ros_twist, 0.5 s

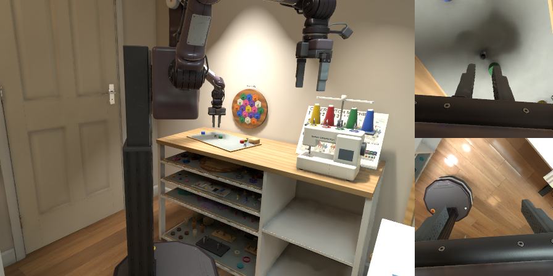R 399 -432 1201, 0 0 -100, 0 -100 0, 110. L 353 632 852, 0 0 -100, 100 3 0, 25. Base. Camera -24 -1193 1251, 17 95 -25, 99 -16 3

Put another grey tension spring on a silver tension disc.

right_twist: {linear: {x: 0.000, y: 0.000, z: 0.000}, angular: {x: 0.00, y: 0.00, z: 0.00}}
right_gripper: {position: 0.110}
left_twist: {linear: {x: -0.004, y: 0.004, z: -0.063}, angular: {x: 0.00, y: 0.00, z: 0.01}}
left_gripper: {position: 0.025}
cmd_vel: {linear: {x: 0.000, y: 0.000}, angular: {z: 0.000}}
